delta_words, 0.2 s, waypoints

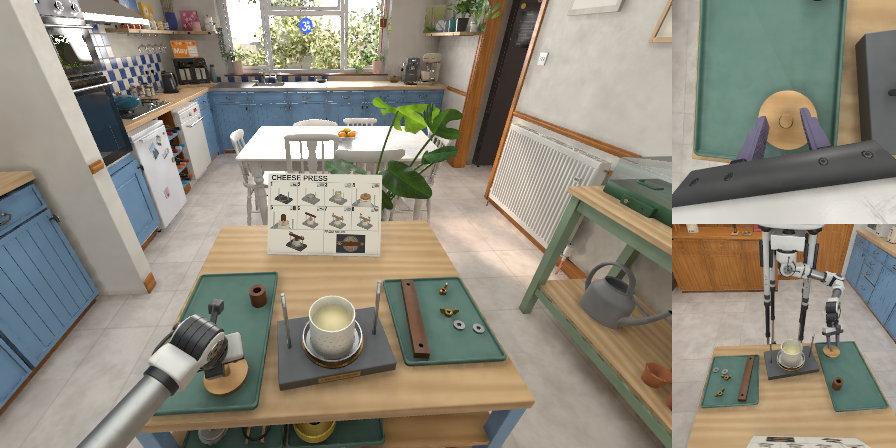R -261 624 403, -14 90 41, 95 0 32, 44. Base. Camera 690, 0 53 85, 100 0 0

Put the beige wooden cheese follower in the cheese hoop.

R down 30 cw 1 B500500500
